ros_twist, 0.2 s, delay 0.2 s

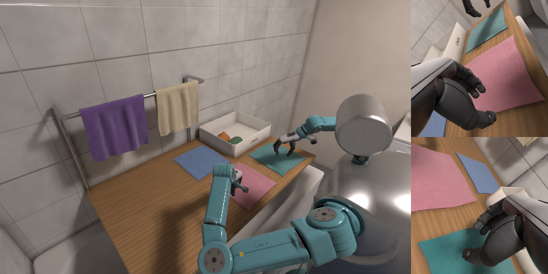R 449 -239 111, 6 2 -100, 88 46 6, 36, tips 15 21 125, 21 72 125, 4 72 125. L 478 139 94, 3 -8 -100, -34 94 -9, 36, tips 15 -21 124, 21 -72 125, 4 -73 125. Base. Camera 99 693 762, 61 -60 -51, -71 -71 -1

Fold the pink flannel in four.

right_twist: {linear: {x: -0.039, y: 0.181, z: -0.078}, angular: {x: -0.02, y: 0.03, z: 0.37}}
right_gripper: {position: 0.036}
right_thumb: {thumb_x: 0.000, thumb_y: 0.000, thumb_z: 0.000}
right_index: {index_x: 0.000, index_y: 0.000, index_z: 0.000}
right_middle: {middle_x: 0.000, middle_y: 0.000, middle_z: 0.000}
left_twist: {linear: {x: -0.079, y: -0.042, z: -0.057}, angular: {x: 0.08, y: 0.02, z: 0.61}}
left_gripper: {position: 0.036}
left_thumb: {thumb_x: 0.000, thumb_y: 0.000, thumb_z: 0.000}
left_index: {index_x: 0.000, index_y: 0.000, index_z: 0.000}
left_middle: {middle_x: 0.000, middle_y: 0.000, middle_z: 0.000}
cmd_vel: {linear: {x: 0.000, y: 0.000}, angular: {z: 0.00}}
